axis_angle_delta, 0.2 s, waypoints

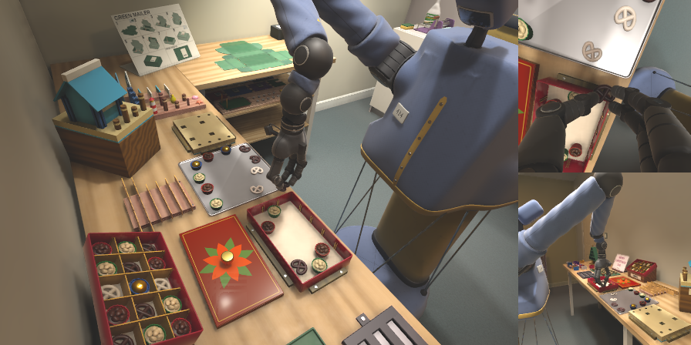R 551 0 81, 0 0 -100, -89 -46 0, 17, tips 0 -20 176, 15 19 178, -15 18 178. Base. Camera 855 599 674, -26 -71 -65, -95 31 5

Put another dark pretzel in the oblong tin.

position: -0.1 1.4 -0.2; rotation: 0.01 -0.01 -1.00 21.7; gripper: 0.2; thumb: 0.0 0.4 -0.2; index: 0.0 -0.2 -0.1; middle: 0.0 -0.3 -0.1
base: 0.0 0.0 0.0
